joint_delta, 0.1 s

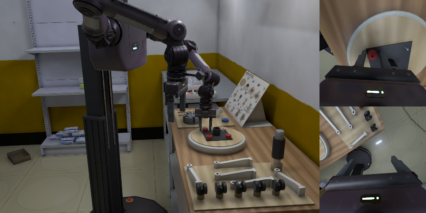R joints -43 126 31 112 -64 17 139, 442 -321 337, 0 0 -100, 0 -100 0, 110. L joints 49 47 -85 90 -62 -26 47, 408 223 65, 0 0 -100, 98 20 0, 40. Torso joints 850. Base. Camera 798 -1302 693, -38 88 -30, 92 39 -3

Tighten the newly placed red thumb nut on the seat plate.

L458496560494480475755500 B500500500
